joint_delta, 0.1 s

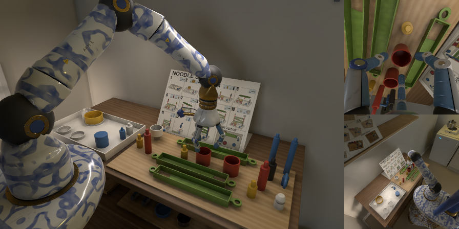R joints 5 48 -34 93 34 50 -44, 502 -243 96, 0 1 -100, 98 -18 0, 66, tips 0 -41 147, 36 21 147, -36 20 146. Torso joints 572. Base. Camera -151 -484 554, 78 45 -44, 50 -87 0

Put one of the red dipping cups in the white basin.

R506514508498507488496501i500500500m500500500 B500500500
